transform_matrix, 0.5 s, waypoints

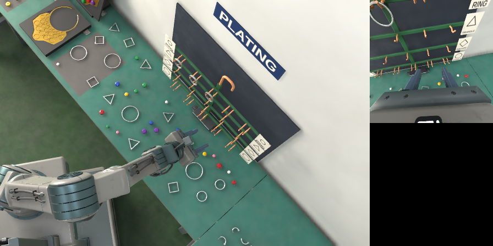R 125 -595 205, 31 -77 -56, -93 -38 0, 53. Base. Camera -181 -359 1485, 28 -15 -95, -21 -97 9
matrix: 0.210 -0.926 0.313 0.125 -0.517 -0.377 -0.769 -0.595 0.830 0.000 -0.558 0.205; gripper: 0.053
base: 0.000 0.000 0.000

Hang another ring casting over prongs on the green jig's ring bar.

matrix: 0.325 -0.938 0.120 0.001 -0.879 -0.346 -0.328 -0.597 0.349 0.001 -0.937 0.096
